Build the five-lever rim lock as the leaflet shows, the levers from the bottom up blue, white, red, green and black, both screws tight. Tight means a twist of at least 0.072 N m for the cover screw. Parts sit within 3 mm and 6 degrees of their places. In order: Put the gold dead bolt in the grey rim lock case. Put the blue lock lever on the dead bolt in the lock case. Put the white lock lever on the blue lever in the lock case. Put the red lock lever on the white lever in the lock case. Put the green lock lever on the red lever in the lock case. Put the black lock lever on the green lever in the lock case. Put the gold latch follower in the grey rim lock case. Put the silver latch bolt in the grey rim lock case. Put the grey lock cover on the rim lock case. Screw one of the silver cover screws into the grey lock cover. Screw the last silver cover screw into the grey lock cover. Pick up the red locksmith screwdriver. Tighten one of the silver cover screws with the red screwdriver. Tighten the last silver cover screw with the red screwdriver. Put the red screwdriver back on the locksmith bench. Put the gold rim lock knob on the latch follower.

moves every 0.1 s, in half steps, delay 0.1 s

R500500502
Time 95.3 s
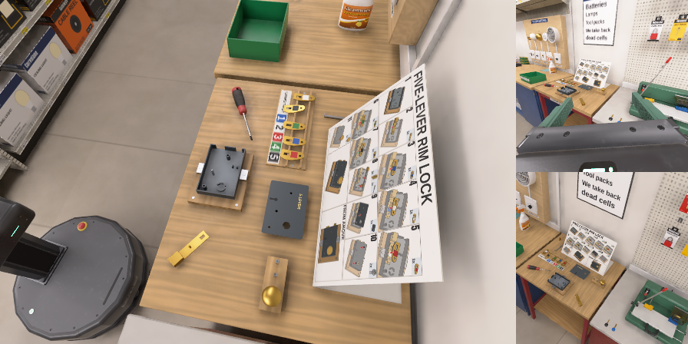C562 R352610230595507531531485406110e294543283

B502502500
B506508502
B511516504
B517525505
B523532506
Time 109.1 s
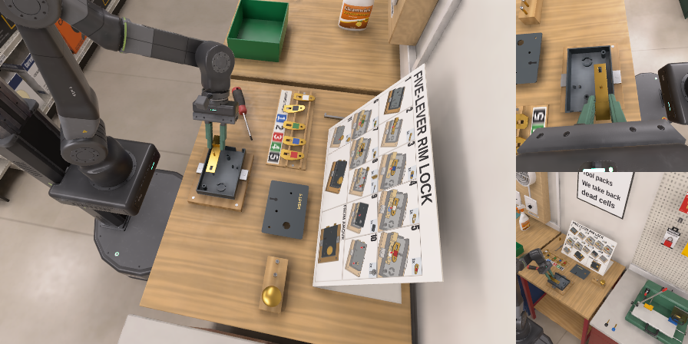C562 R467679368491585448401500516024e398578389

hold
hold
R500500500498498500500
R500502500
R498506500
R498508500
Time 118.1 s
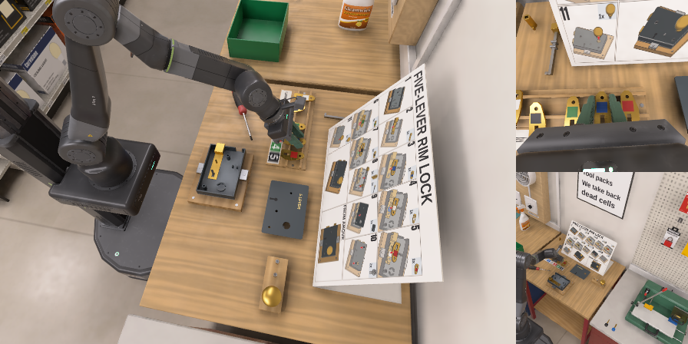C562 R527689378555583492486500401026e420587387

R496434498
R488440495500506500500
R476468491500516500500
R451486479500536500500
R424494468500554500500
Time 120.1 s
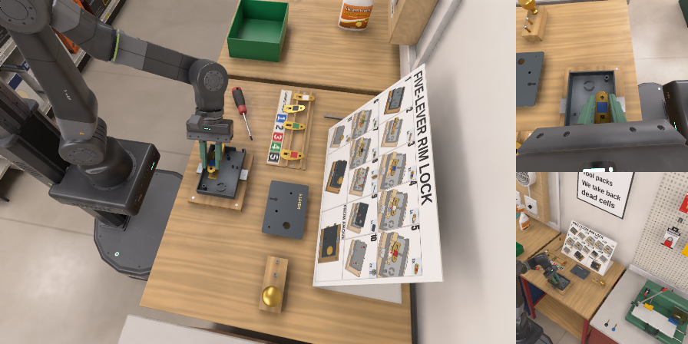C562 R465679353493582444401500513026e396577385

R500500500
R500502500502498500500
R500506500
R500508500500498500500
R500510500
R498512500
R498514500
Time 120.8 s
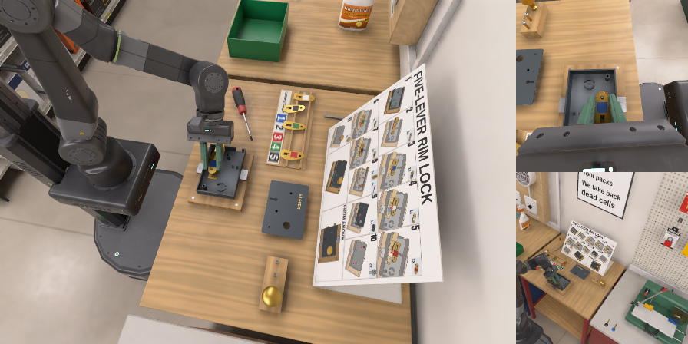C562 R465681353493583444401500512026e397577385

R498514500
R500516500
R500516502
R498510502
R498504502
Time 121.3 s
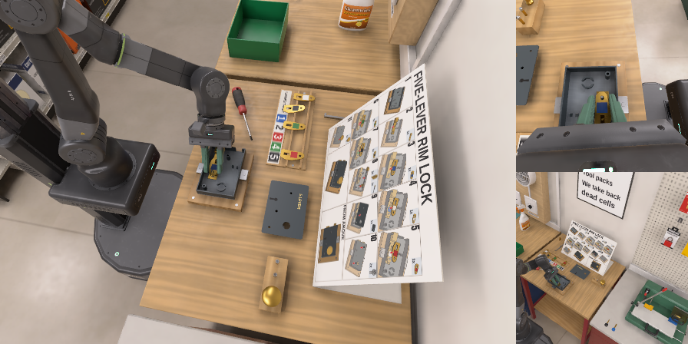C562 R465685352493583444401500512026e399578385

hold
hold
R500500502500500500515
R500500502500500500503
hold
hold
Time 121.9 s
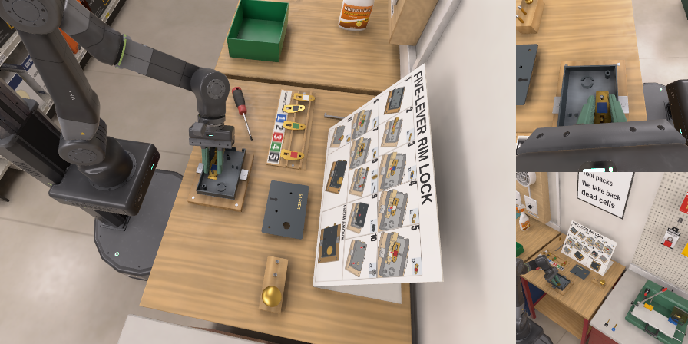C562 R466686352494582444401500512032e400578385

hold
hold
hold
hold
hold
R498476498
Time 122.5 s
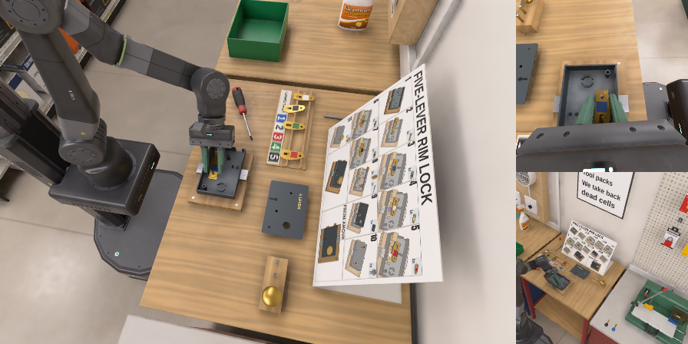C562 R465686353493583444401500512029e400578385

R502454502500498500500
R521456519500486500500
R546472541500472500512
R569486562500458500500
R586496577500448500500
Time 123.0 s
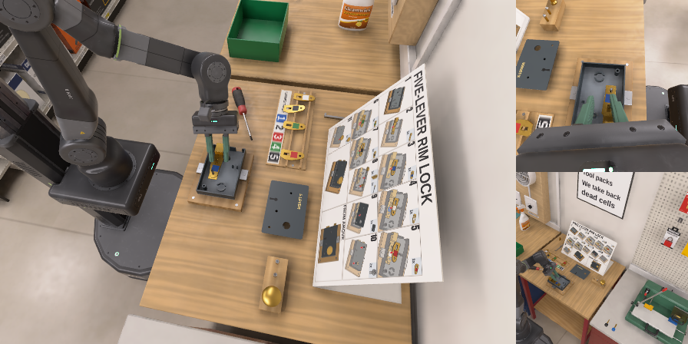C562 R472677359501583444400500497029e396577386

R592500583502444500500
R593500585502444498500
R593500585500444498500
R593500585500442498500
R593500585502442500500
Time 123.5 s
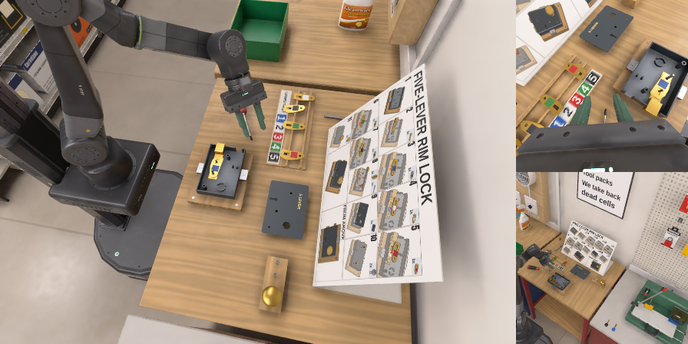C562 R497677382529583451414500448041e404580393

R591498585502444500500
R591498585502444498500
R591500585502442498500
R591500585500442498500
R589500585500444498500
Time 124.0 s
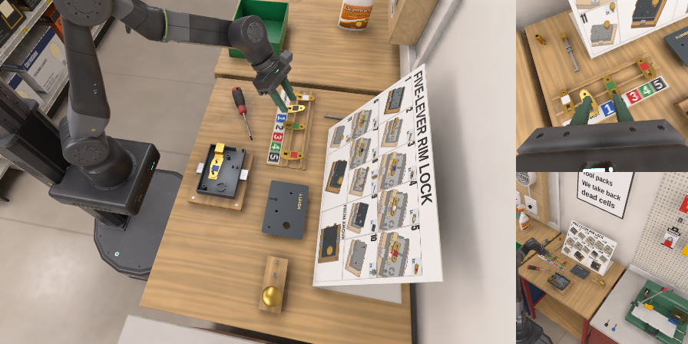C562 R522677405549583473452500412041e414585399

R578506574502452498500
R561512557502462500500
R532518530502478500500
R510518509
R498510498500498498500
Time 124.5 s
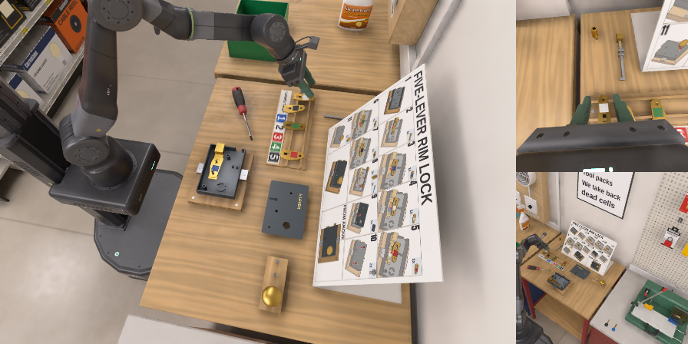C562 R538681420555583491483500401041e425593405

hold
hold
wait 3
R498498496
hold
hold
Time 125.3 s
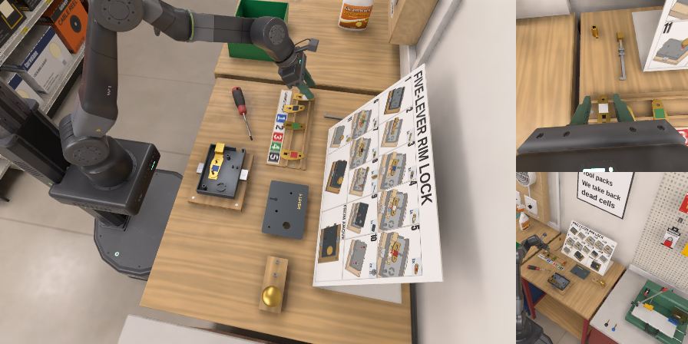C562 R538682420555583491484500401041e425593405

hold
R496504498
R494514500
R494520500502498500500
R496522500
R498520498500500500500
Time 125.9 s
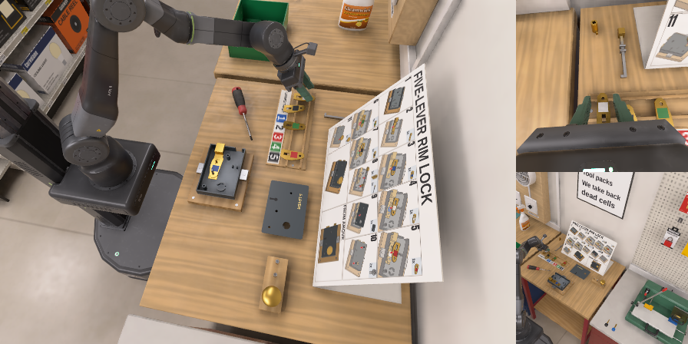C562 R537685420555583492485500401041e426593405

R500516498
R498508498
R496502498
hold
hold
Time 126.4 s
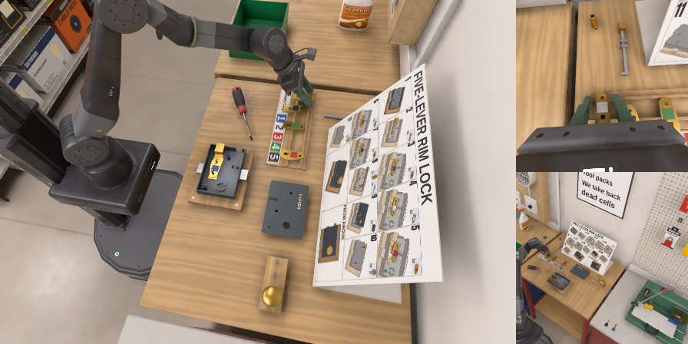C562 R537688420555583491485500401041e428595406

R498498498500500500480
hold
hold
R498498500
hold
hold
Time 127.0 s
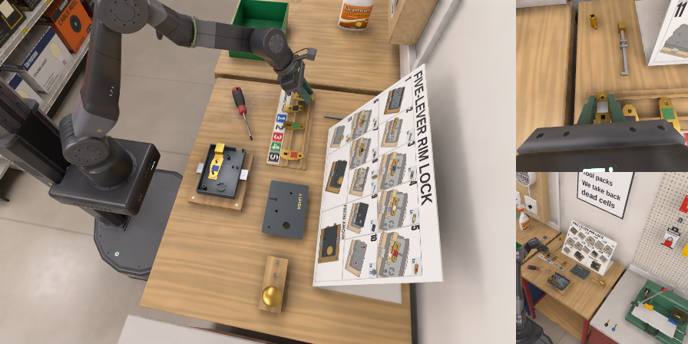C562 R537688420555583491485500401024e428595406

R498498498500500500495
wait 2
R498464498
R496436498
R487440489500506500500
R475468477500516500500
